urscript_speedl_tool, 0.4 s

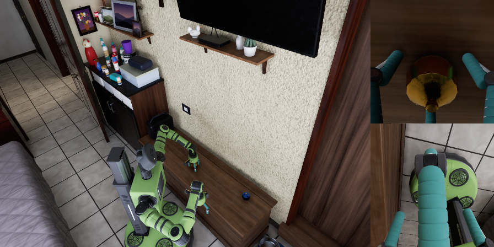R -49 1413 895, 0 100 0, -9 0 -100, 102. L -86 1673 1477, 0 100 0, -93 0 36, 85. Camera 1688, -6 62 78, 100 10 0

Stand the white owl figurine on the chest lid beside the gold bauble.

speedl(in_tool([0.000, 0.000, 0.000, 0.00, 0.00, 0.00]), a=5) # right
rq_move(0) # right
speedl(in_tool([0.000, -0.009, -0.183, 0.00, 0.00, 0.00]), a=5) # left
rq_move(42) # left
